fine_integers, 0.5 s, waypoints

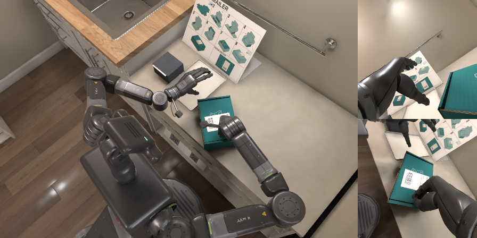R 433 -2 884, -20 -4 -98, 72 67 -18, 0, tips 14 41 123, 22 50 126, 4 49 125, -12 50 122, -28 53 109. L 531 225 917, 78 -9 -62, -61 6 -79, 96, tips 15 12 123, 21 -106 124, 4 -106 125, -13 -107 121, -28 -102 104. Base. Camera 65 -318 1979, 22 40 -89, 78 -63 -9
43264,-246,88391,-11965,-27141,1797,0,1396,4103,12279,2176,5049,12567,405,4938,12513,-1241,5049,12166,-2764,5285,10929,53073,22482,91656,-16075,17808,-8725,9600,1471,1213,12298,2136,-10593,12393,375,-10620,12495,-1268,-10686,12136,-2782,-10198,10354,0,0,0

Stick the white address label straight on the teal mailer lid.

44003,2321,88877,-11964,-27140,1783,0,1446,4221,12240,2157,4939,12531,409,4896,12498,-1242,5098,12173,-2767,5360,10928,53083,22430,91669,-16074,17805,-8725,9600,1480,1257,12297,2133,-10599,12389,380,-10551,12538,-1265,-10705,12131,-2846,-10479,10174,7,0,1
